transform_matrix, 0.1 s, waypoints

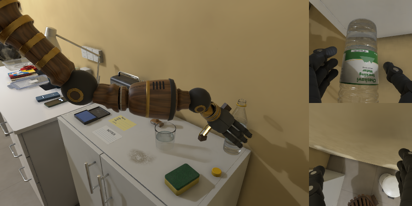R 461 -379 394, 52 -19 -83, -46 -88 -8, 126, tips 0 -75 145, 23 74 147, 0 74 147, -23 74 147. L 778 338 87, 68 26 -68, -36 93 0, 82, tips 0 50 145, 23 -49 147, 0 -49 147, -23 -49 147. Camera 483 -253 503, 1 89 -45, 100 -1 0
right matrix: 0.718 -0.458 0.524 0.461 -0.425 -0.885 -0.192 -0.379 0.551 -0.085 -0.830 0.394; gripper: 0.126; thumb: 0.000 -0.075 0.145; index: 0.023 0.074 0.147; middle: 0.000 0.074 0.147; ring: -0.023 0.074 0.147
left matrix: -0.639 -0.360 0.680 0.778 -0.245 0.933 0.263 0.338 -0.729 0.002 -0.684 0.087; gripper: 0.082; thumb: 0.000 0.050 0.145; index: 0.023 -0.049 0.147; middle: 0.000 -0.049 0.147; ring: -0.023 -0.049 0.147

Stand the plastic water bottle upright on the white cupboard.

right matrix: 0.718 -0.458 0.524 0.461 -0.425 -0.885 -0.191 -0.381 0.552 -0.086 -0.830 0.394
left matrix: -0.638 -0.359 0.681 0.754 -0.245 0.933 0.263 0.326 -0.730 0.001 -0.683 0.112; gripper: 0.100; thumb: 0.000 0.060 0.145; index: 0.023 -0.058 0.147; middle: 0.000 -0.058 0.147; ring: -0.023 -0.058 0.147
